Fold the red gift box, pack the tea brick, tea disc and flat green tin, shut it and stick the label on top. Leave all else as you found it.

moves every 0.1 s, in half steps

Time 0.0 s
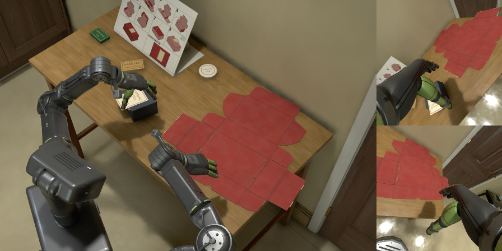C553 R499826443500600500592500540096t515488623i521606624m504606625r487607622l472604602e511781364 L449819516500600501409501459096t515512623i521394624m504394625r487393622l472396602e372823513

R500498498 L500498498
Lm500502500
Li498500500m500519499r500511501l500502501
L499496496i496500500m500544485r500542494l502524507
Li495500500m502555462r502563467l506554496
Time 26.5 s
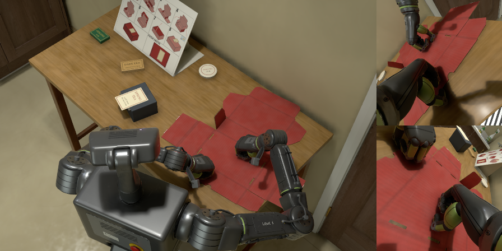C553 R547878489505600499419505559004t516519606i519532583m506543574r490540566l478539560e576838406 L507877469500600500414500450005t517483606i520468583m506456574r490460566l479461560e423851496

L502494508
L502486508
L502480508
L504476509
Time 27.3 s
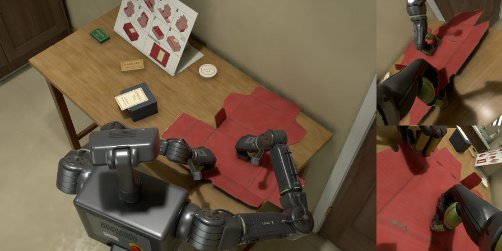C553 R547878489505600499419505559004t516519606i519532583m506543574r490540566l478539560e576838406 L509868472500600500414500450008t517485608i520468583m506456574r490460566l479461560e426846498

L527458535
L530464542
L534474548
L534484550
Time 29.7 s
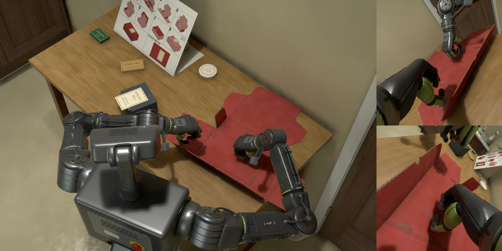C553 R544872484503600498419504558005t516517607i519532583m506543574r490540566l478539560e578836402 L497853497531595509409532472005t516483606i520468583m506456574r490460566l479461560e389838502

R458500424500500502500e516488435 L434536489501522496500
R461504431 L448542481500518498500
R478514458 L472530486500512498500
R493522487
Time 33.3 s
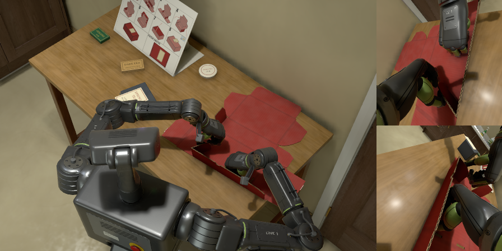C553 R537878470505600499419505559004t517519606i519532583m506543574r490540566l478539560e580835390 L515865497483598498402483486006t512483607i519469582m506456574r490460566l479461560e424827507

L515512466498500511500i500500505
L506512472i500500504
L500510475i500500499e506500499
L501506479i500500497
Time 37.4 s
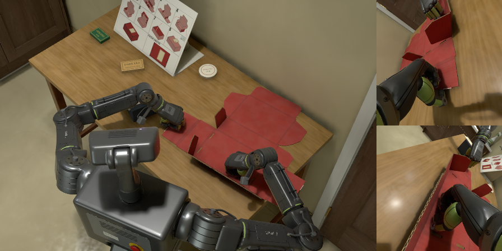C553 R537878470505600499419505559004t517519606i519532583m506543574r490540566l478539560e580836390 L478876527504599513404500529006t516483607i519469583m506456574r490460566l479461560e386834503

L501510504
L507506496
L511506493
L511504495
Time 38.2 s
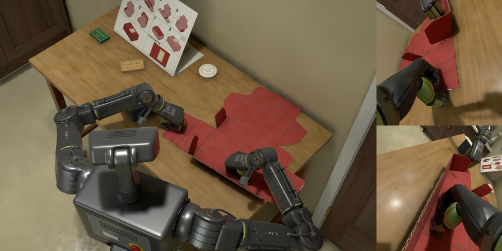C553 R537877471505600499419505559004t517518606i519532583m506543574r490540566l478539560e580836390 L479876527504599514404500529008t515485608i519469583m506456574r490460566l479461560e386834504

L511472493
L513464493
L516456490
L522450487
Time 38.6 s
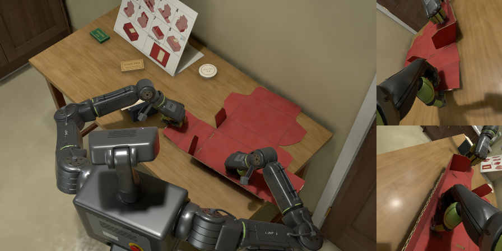C553 R537877471505600499419505559004t517518606i519532583m506543574r490540566l478539560e580836390 L480869526504599514404500529008t515485608i519469583m506456574r490460566l479461560e387831505

L525448484e517474512
L532444478
L541440472
L548440468
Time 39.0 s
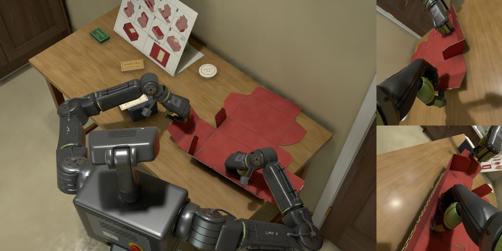C553 R537877471505600499419505559004t517518606i519532583m506543574r490540566l478539560e580836390 L486857521504599513404500529006t515484607i519469583m506456574r490460566l479461560e392826507

L557440462
L563446455
L567456452
L563474455
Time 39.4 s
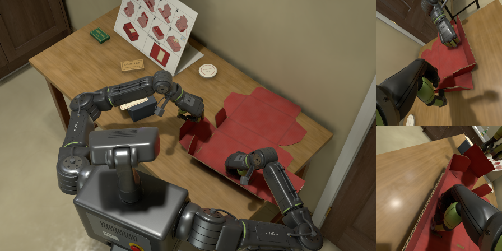C553 R537878470505600499419505559004t517519606i519532583m506543574r490540566l478539560e580836390 L499845512504599513404500529006t516483607i519469583m506456574r490460566l479461560e405821510

L558486460
L560492457499498494500e549490499
L567496452497500488500
L569504451494500485500
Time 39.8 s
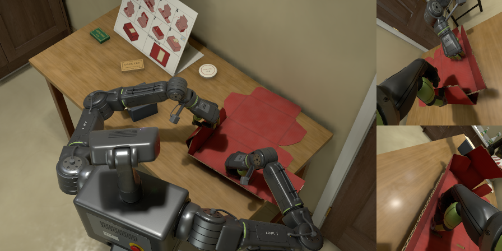C553 R537878470505600499419505559004t517519606i519532583m506543574r490540566l478539560e580836390 L513843501508599513404504529005t516483606i519469583m506456574r490460566l479461560e416819510

L564512456494500483500
L551516464493500479500
L533514476493500479500
L490496511498500492500
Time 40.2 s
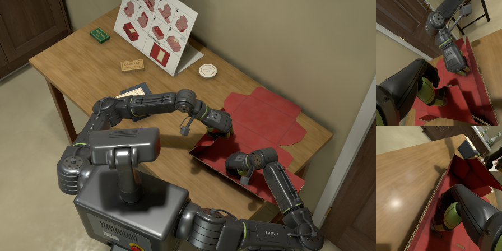C553 R537878470505600499419505559004t517519606i519532583m506543574r490540566l478539560e580836390 L525845493521597508406518528005t516483606i519469583m506456574r490460566l479461560e422826507

L449476545503500505500
L424478561503500514500
L422492561504500516500
L434504552503500512500
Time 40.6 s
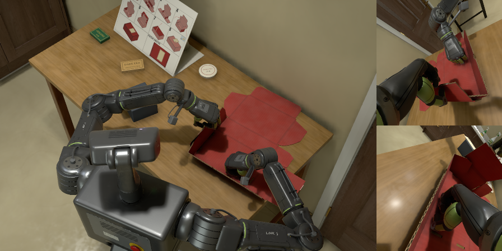C553 R537878470505600499419505559004t517519606i519532583m506543574r490540566l478539560e580836390 L511842503514598511405511529005t516483606i519469583m506456574r490460566l479461560e412822510

L450512542502500508500
L457516537501500506500
R496524501 L459510536501500506500
R499494504 L457490537502500508500
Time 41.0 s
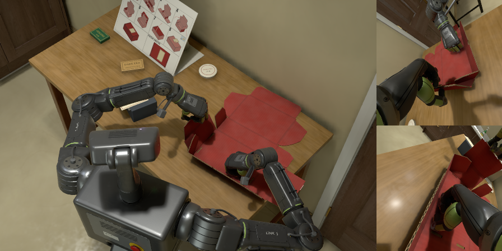C553 R537878470505600498419505559004t517519606i519532583m506543574r490540566l478539560e580836390 L500844511510599512404506529005t516483606i519469583m506456574r490460566l479461560e403822510

R502456508 L462472529500502510500
R505422511 L491478496498510511500e512472506
R508410506 L524500460496520509500
R524416507500502500500 L545518436494526510500
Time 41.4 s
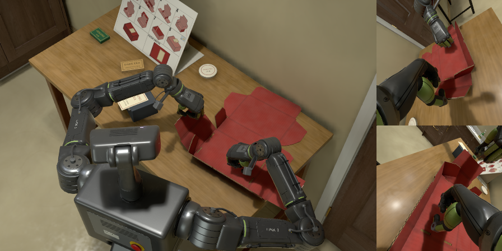C553 R538864473503600498419503558005t516517607i519532583m506543574r490540566l478539560e581832393 L498841511503599510407499536005t516483606i519469583m506456574r490460566l479461560e405818511

R544430512500508500500 L556528430492526508500
R570462517500512502500 L559534429492526508500
R592492518500516502500 L556538432493524506500
R603506517502518500500 L544548443495520503500
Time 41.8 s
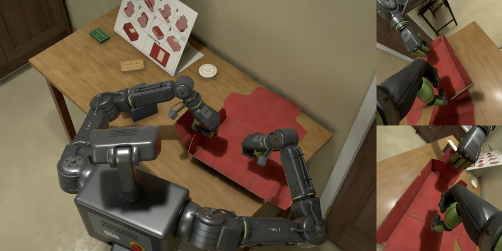C553 R553855476501600498424502565005t516517607i519532583m506543574r490540566l478539560e582828393 L511849496499600504416496554005t516483606i519469583m506456574r490460566l479461560e422821509

R601506518502518500500 L528562454495514503500
R597510521502518500500 L508572472496508501500
R593516522502520500500 L495576487e492536492
R579534523502518500500 L492572492
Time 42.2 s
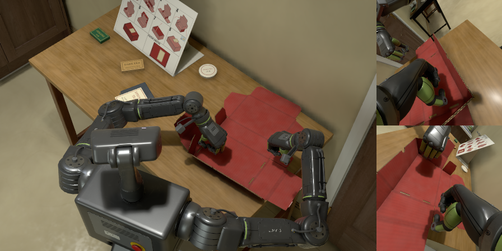C553 R575858480500600499434501575005t516517607i519532583m506543574r490540566l478539560e582827393 L514864489497600502420497560005t516483606i519469583m506456574r490460566l479461560e425829506

R566550526502516500500 L492560494
R551564527502516500500 L495546495
R538566524502514500500e492516520 L498530499
R522554515500510498500 L498522500
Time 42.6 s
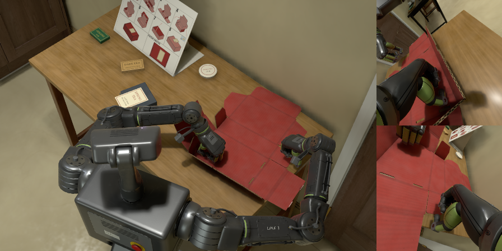C553 R588872486499600500443500582005t516517607i519532583m506543574r490540566l478539560e581831398 L514875488497600502420497560005t516483606i519469583m506456574r490460566l479461560e423835504

R508536506 L498522499
R498526500 L498524499
R498522500 L497532497
R500514500 L497534497
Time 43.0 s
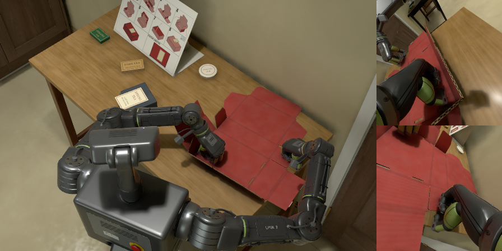C553 R589878486500600500445500584005t517517606i519532583m506543574r490540566l478539560e580833399 L514877489498600503420497560004t516482606i519469583m506456574r490460566l479461560e424836504

hold
hold
R492508508
R484504512
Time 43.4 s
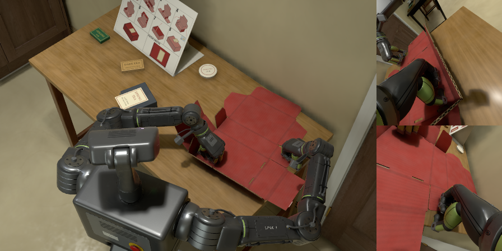C553 R589878486501600500445501584005t516518606i519532583m506543574r490540566l478539560e580833399 L514877489498600504420496559004t516481606i519469583m506456574r490460566l479461560e424835504

R483504514500498502500
R488504511
R489504507
R491502506
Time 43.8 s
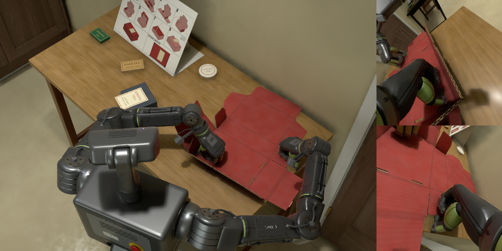C553 R586877488501600500445500583007t515516607i519532583m506543574r490540566l478539560e579834400 L514877489497600504420496559004t516482606i519469583m506456574r490460566l479461560e424835504

R491496506
R492488508
R492480508
R489474507
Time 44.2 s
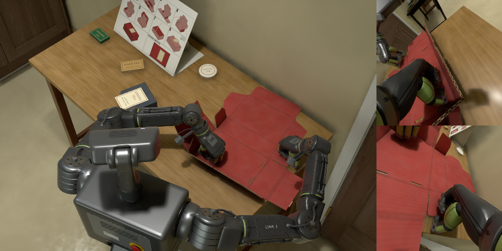C553 R586876489500600500445500583007t514515608i519532583m506543574r490540566l478539560e580833400 L514877489497600504420496559004t516482606i519469583m506456574r490460566l479461560e424835504

R486466509
R480462513
R473458518
R467458524
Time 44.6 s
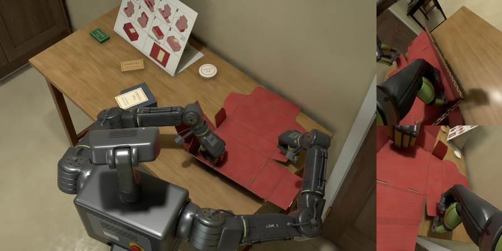C553 R584868490500600500445500583008t514515608i519532583m506543574r490540566l478539560e580831402 L514877489497600504420495559004t516482606i519469583m506456574r490460566l479461560e424835504

R460464530
R454472533
R450482534
R450492534500500502500
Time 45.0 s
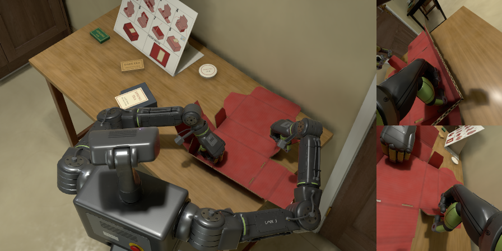C553 R577860495500600500445500583006t514516607i519532583m506543574r490540566l478539560e579829407 L514877489497600504420496559004t516482606i519469583m506456574r490460566l479461560e424835504

R463510527505500505500
R473522518512500509500
R477530516520500514500
R474518520527500518500
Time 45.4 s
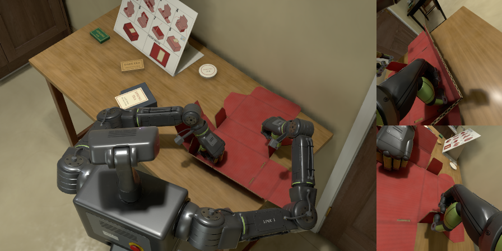C553 R568862502494599509445490583005t516517607i519532583m506543574r490540566l478539560e578833408 L514877489497600504420496559004t516481606i519469583m506456574r490460566l479461560e424835504

R472512519527500520500e495530477
R473516518527500518500
R476524520524500517500
R474532520522500515500
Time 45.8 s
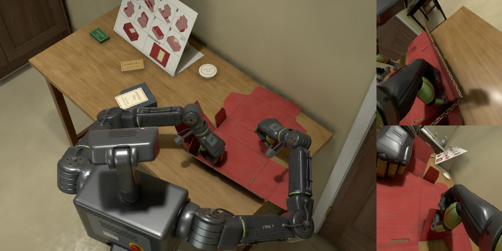C553 R563865506483595526447469579006t516517607i519532583m506543574r490540566l478539560e576841403 L514877489497600504420496559004t516481606i519469583m506456574r490460566l479461560e424835504

R482528512517502512500
R491514506512502509500
R502486500502500501500
R509462496492500494500
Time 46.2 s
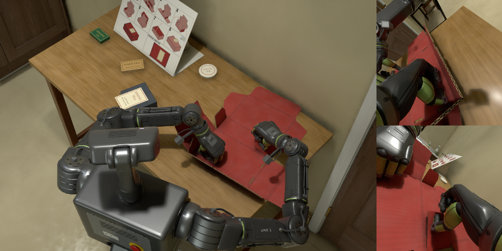C553 R559869508476590537451456575005t516517607i519532583m506543574r490540566l478539560e574845402 L514877489497600504420496559004t516481606i519469583m506456574r490460566l479461560e424835504

R515444492486500491500
R516442488483500490500
R509446469483504490500
R504454446486508491500
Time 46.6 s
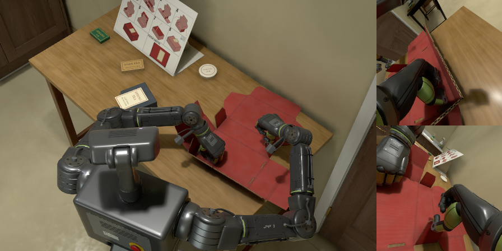C553 R562858505483595527448468579005t516517607i519532583m506543574r490540566l478539560e578836402 L514877489497600504420496559004t516481606i519469583m506456574r490460566l479461560e424835504

R492470422493514496500
R481488408500518500500e521466386
R475498401503518503500e514452374
R475498401503518503500
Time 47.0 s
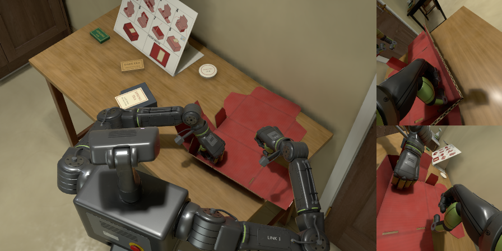C553 R559852485489596526459472586005t516517607i519532583m506543574r490540566l478539560e582828380 L514877489497600504420496559004t516481606i519469583m506456574r490460566l479461560e424835504

R475498401503518503500
R474500403503518503500
R474504405503518503500
R477512411501518504500e459356429
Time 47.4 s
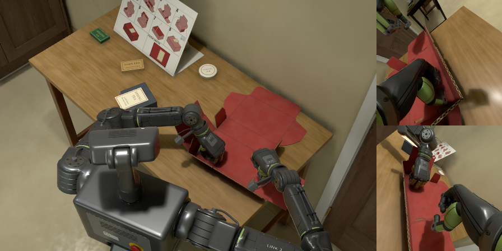C553 R553852463492595530472468591005t516517607i519532583m506543574r490540566l478539560e579800355 L514877489497600504420496559004t516481606i519469583m506456574r490460566l479461560e424835504

R486522431500516502500e463402455
R490532449502512501500e473458465
R492538457502510501500
R493540463500510502500
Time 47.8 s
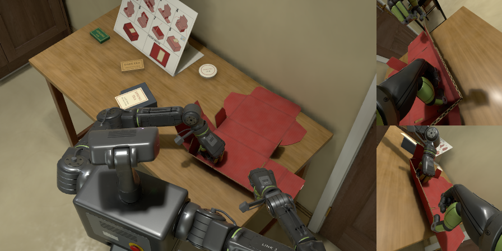C553 R550858449494594533482466592005t516517607i519532583m506543574r490540566l478539560e572788345 L514877489498600504420496559004t516481606i519469583m506456574r490460566l479461560e424835504

R494540466500510502500
R495528479
hold
hold
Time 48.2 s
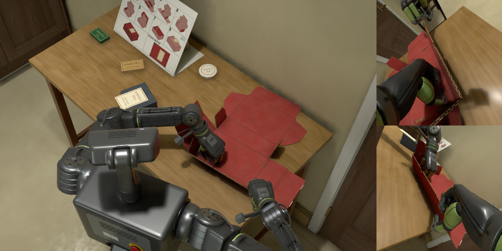C553 R549863444495594534486465593005t516517607i519532583m506543574r490540566l478539560e569794340 L514877489497600504420496559004t515481606i519469583m506456574r490460566l479461560e424835504

hold
hold
hold
R503502503
R503502505
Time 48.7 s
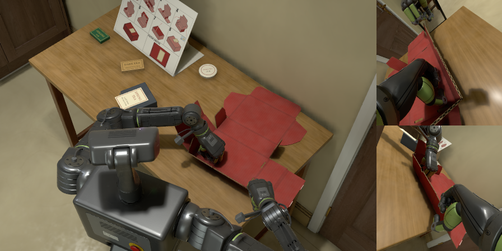C553 R549864444495594534486466593005t516517607i519532583m506543574r490540566l478539560e570794340 L514877489497600504420496559004t516481606i519469583m506456574r490460566l479461560e424835504

R504502507
hold
hold
hold
R514510515
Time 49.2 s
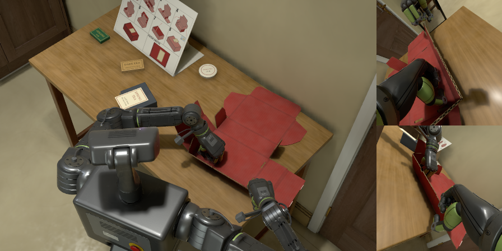C553 R549864445495594534486466593005t516517607i519532583m506543574r490540566l478539560e570794340 L514877489497600504420496559004t516481606i519469583m506456574r490460566l479461560e424835504

R526516531
R529508538498500499500
R532498540496500499500i500501503e522494540
R534498541494500499500i501502508
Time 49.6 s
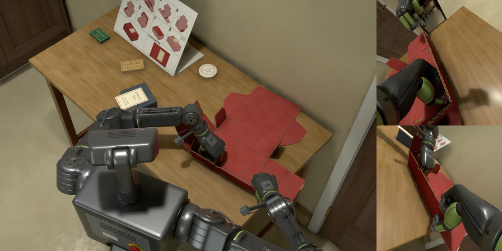C553 R554864451495594533485466593005t516517607i519530579m506543574r490540566l478539560e575795347 L514877489498600504420496559004t515481606i519469583m506456574r490460566l479461560e424836504

R533498544492500500500i501503509
R527500545489502498500i501505511
R518504549485500497500i500505510
R510506551481500496500i500504506
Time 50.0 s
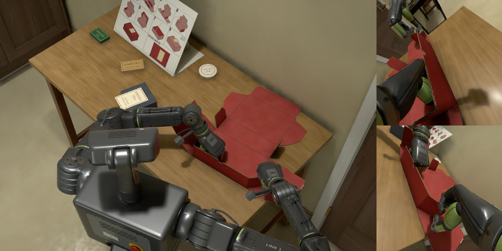C553 R559863460496597525485475596006t516517607i520533588m506543574r490540566l478539560e579802355 L514877489497600504420496559004t516481606i519469583m506456574r490460566l479461560e424836504

R502508551476500495500i499500499
R491508549476500495500i499497491
R480506546474500496500i499495488
R469500536474500496500i500495488
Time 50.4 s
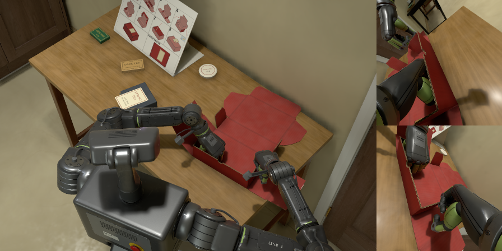C553 R557865470498600507485493599005t516517607i519531581m506543574r490540566l478539560e583821370 L514877489497600504420496559004t516481606i519469583m506456574r490460566l479461560e424835504

R462496529474500494500i501497491
R456498523476500495500i501499498
R455500517478500495500i501502505
R456506512478500495500i500503509
